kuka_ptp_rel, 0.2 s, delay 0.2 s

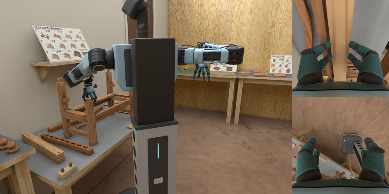R joints 91 130 -80 134 -83 98 4, 218 -469 411, 0 0 -100, -100 0 0, 112, tips 19 -66 131, 19 66 131, -19 66 131, -19 -66 131. L joints 55 38 -56 65 -119 88 -116, 569 308 222, 1 0 -100, -70 -71 -1, 38, tips 19 26 130, 19 -28 131, -19 -28 131, -19 26 130. Torso joints 715. Base. Camera -915 273 648, 92 -27 -27, -29 -96 -3

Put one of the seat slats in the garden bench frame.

R: PTP_REL {A1 -0.04, A2 -0.17, A3 0.01, A4 -0.05, A5 -0.01, A6 0.02, A7 0.12}
L: PTP_REL {A1 0.05, A2 -0.15, A3 -0.06, A4 -0.34, A5 0.00, A6 -0.11, A7 -0.14}
L: GRIP(23.4)
